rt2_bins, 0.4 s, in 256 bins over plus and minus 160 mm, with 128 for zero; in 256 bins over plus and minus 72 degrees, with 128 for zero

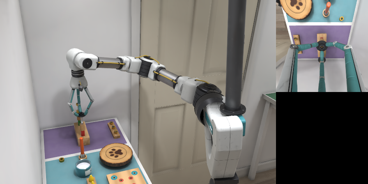R 648 -340 982, 0 0 -100, 99 -17 0, 31, tips 0 -22 199, 19 11 199, -18 10 199. Base. Camera 348 857 1664, 1 -91 -42, -100 -2 2

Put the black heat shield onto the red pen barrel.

0 128 128 120 128 127 128 232 128 128 128 128 128 128 128 128 128 128 128 128
